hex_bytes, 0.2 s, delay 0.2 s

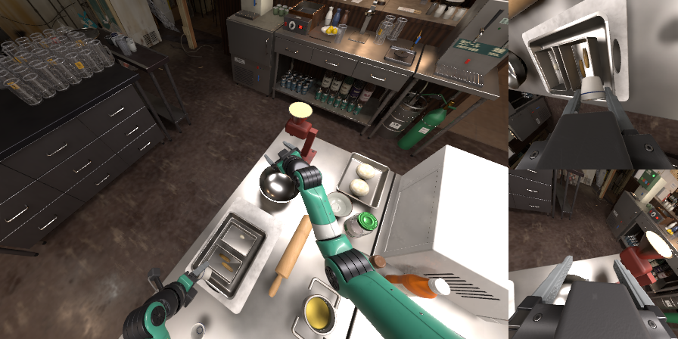R 87 568 437, -25 53 81, 81 -34 48, 80. L -181 708 23, 20 89 41, -55 45 -71, 43. Base. Camera 820, 0 85 52, 100 0 0

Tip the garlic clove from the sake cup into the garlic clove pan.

8008008008008008000008015CB93285B85FA288D0800800800
